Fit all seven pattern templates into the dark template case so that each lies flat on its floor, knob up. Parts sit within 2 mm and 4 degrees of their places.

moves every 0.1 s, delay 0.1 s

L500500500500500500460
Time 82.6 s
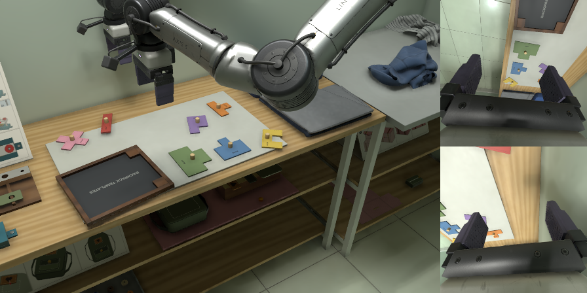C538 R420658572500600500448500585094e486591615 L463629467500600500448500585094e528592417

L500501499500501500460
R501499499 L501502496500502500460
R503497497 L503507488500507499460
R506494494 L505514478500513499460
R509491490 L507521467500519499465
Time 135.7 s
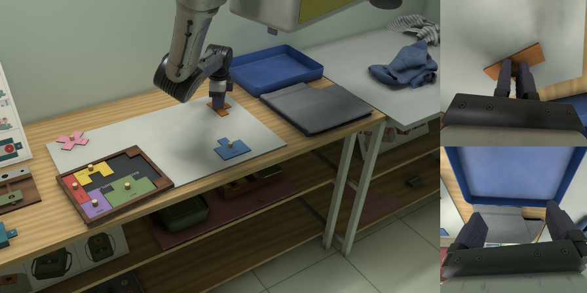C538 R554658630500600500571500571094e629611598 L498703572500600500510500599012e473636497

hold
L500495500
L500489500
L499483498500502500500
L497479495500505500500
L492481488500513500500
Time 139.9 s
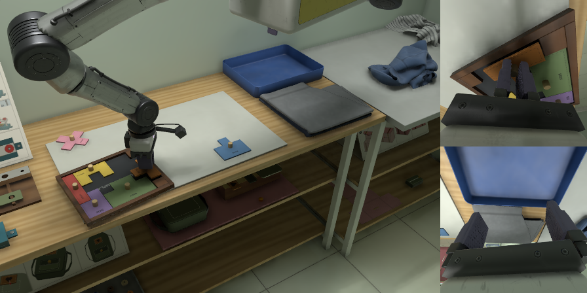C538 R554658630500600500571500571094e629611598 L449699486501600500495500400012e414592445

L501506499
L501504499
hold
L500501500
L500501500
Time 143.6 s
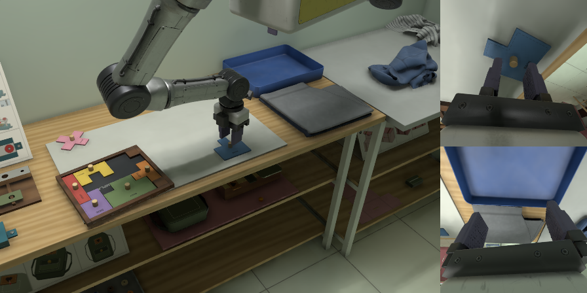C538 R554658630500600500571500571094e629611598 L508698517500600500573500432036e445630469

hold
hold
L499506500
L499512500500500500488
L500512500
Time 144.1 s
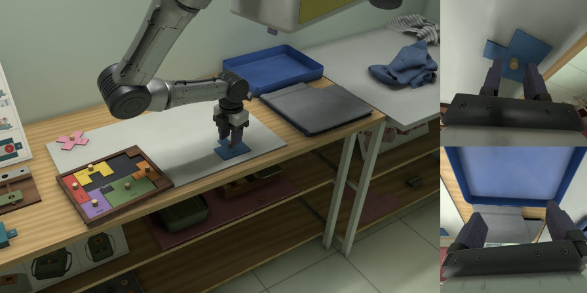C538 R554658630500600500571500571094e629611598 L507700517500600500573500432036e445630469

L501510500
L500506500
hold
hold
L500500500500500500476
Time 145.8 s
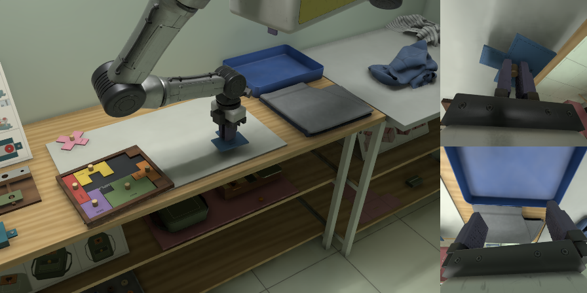C538 R554658630500600500571500571094e629611598 L504694516500600500568500426011e441627468

L453498487500526500500e463466493
L450500486500528500500
L450500485500528500500
L450500485499528500500
L450500486499529500500
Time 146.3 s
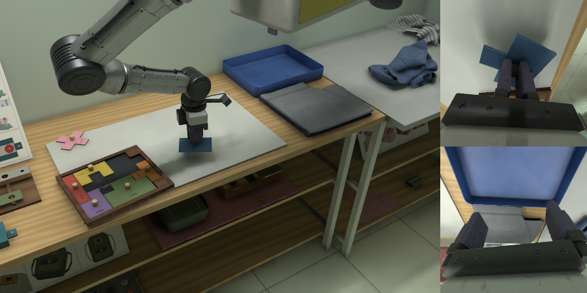C538 R554658630500600500571500571094e629611598 L479693508500600501526500403011e422609462

L450500487500529500500
L450500486500529501500
L450500485500528501500e487472483
L450500486500528500500e491477477
L454500487500526500500e494481479
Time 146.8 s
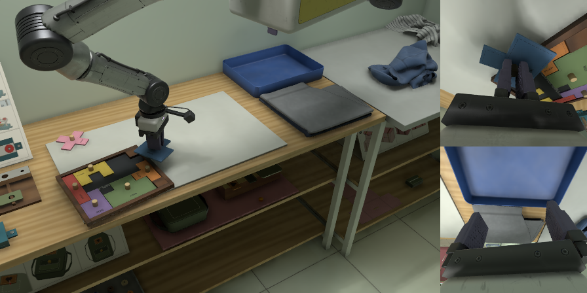C538 R554658630500600500571500571094e629611598 L451693500500600500472500404011e412591455

L461501489500523500500e496486484
L473503493500516500500e499493489
L485505495500509501500e501499493
L495506498500504501500
L499506500
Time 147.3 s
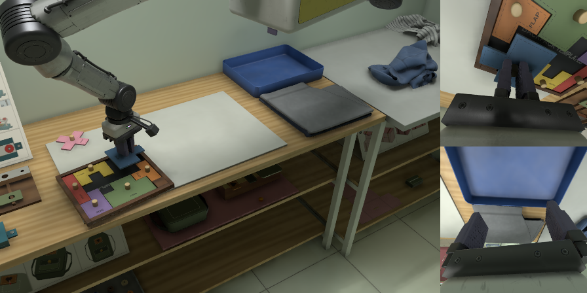C538 R554658630500600500571500571094e629611598 L433694494500600500440500420011e410585447

L500505501
L500503500
hold
L500501500
hold
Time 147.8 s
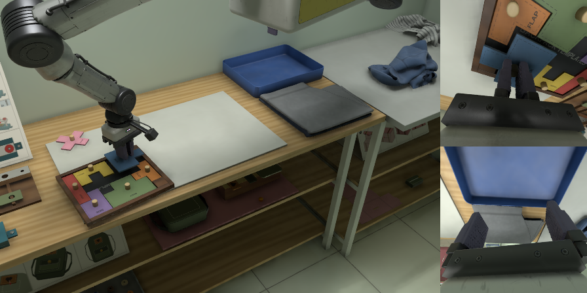C538 R554658630500600500571500571094e629611598 L433696494499600500439500421011e411587447

L500500500
hold
L500502500500501499500
L500505500
L500507500
L500508499
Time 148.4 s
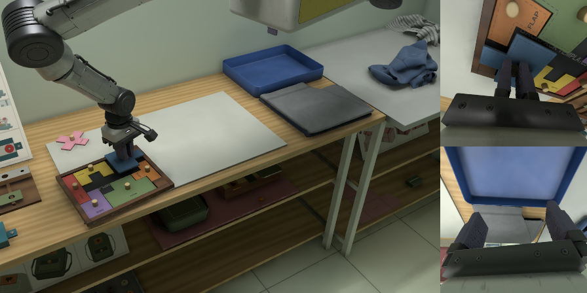C538 R554658630500600500571500571094e629611598 L433697494500600500439501421011e411587448

L500508500
L500508501
L500506501
L501504500
L500502500
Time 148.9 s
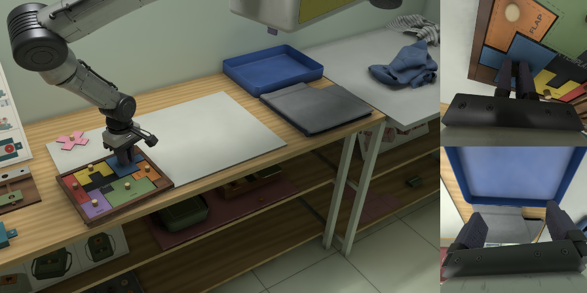C538 R554658630500600500571500571094e629611598 L433702494500600500438500421011e412590450

L500501500
L500501500
hold
hold
L500501500500500500513
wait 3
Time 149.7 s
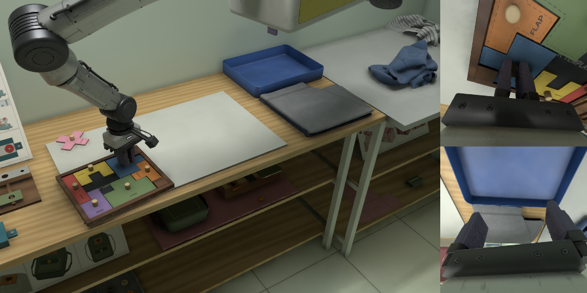C538 R554658630500600500571500571094e629611598 L433702494500600500438500421011e412590450

hold
hold
L500497500500500500512
L500493500
L498489500
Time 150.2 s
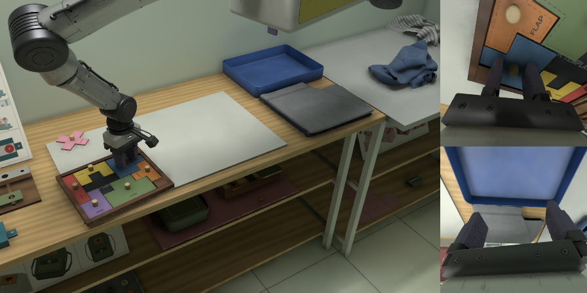C538 R554658630500600500571500571094e629611598 L433702494500600500438500421036e412590450

L497485502
L491484507500499500500
L482487513500498500500
L472491518500497500500
L465496522500496500500
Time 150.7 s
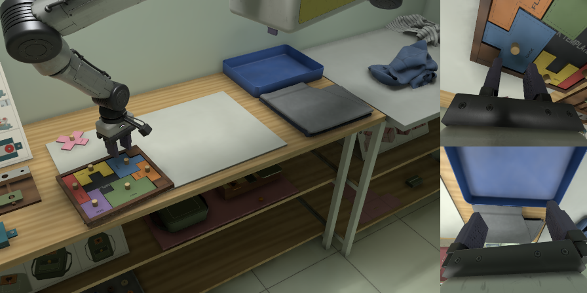C538 R554658630500600500571500571094e629611598 L427695498500600500440500420036e410585449

L461499525500496500500
L460500527500496500500
L460500527500495500500
L460500527500495500500
L460500526500496500500
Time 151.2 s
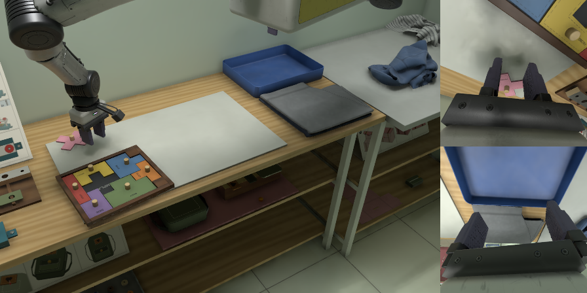C538 R554658630500600500571500571094e629611598 L406694512501600500447500415036e408584459

L461501525500496501500
L466502522500497501500
L474504517500497500500e506509521
L484506510
L492507505
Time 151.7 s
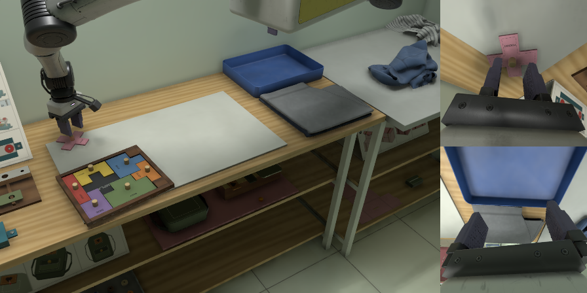C538 R554658630500600500571500571094e629611598 L387695523501600500453500412036e410588472

L497507501500500501500
L499505501
L500503501
hold
L500501499
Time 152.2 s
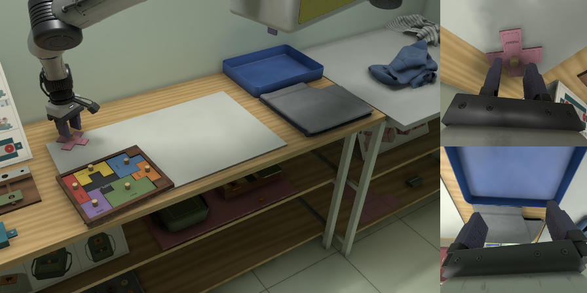C538 R554658630500600500571500571094e629611598 L386698524500600500453500412036e412592475

hold
hold
L500507500
L500514499500500500488
L501515499
L501512500
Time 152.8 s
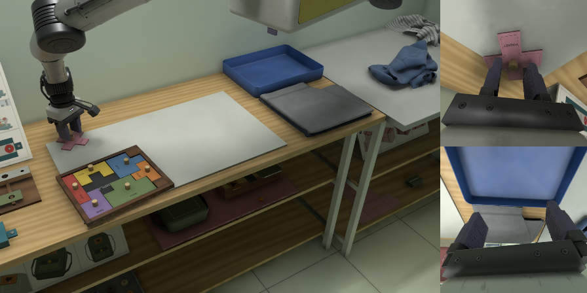C538 R554658630500600500571500571094e629611598 L386701523500600500453500412036e414594476

hold
L500502500
hold
L500500500500500500476
hold
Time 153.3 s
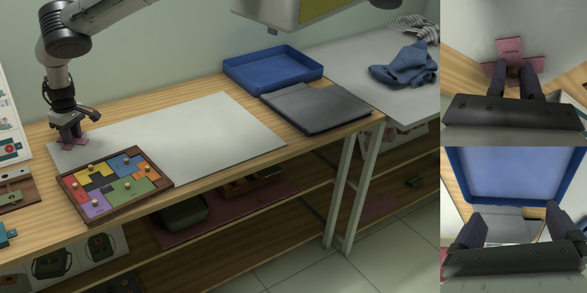C538 R554658630500600500571500571094e629611598 L386704523500600500453500412024e416597477

hold
hold
hold
hold
L500495500
L500489500
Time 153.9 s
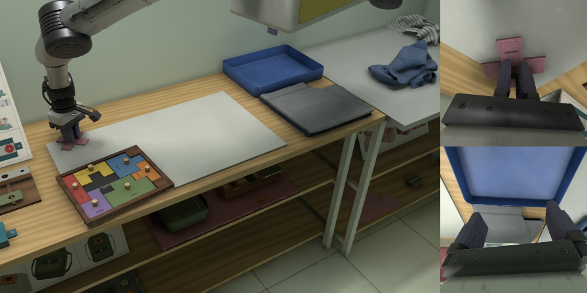C538 R554658630500600500571500571094e629611598 L386704523500600500453500412012e416597477

L500482498500501500500
L503479493500503500500e487478486
L511481483500507500500e486476479
L518486472500512499500
L525493461500516499500
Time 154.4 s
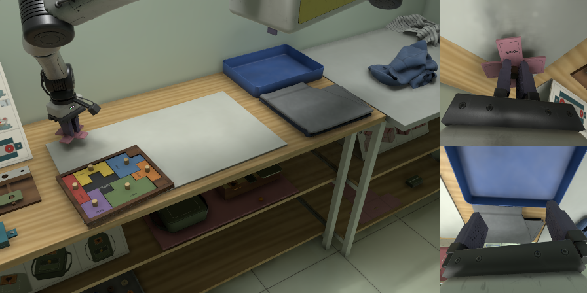C538 R554658630500600500571500571094e629611598 L390695519499600500446500416012e410588470

L528498455500519500500
L531501452500520500500
L532501451500521499500
L531501452500521499500e504494460
L530500453499520500500e506495462
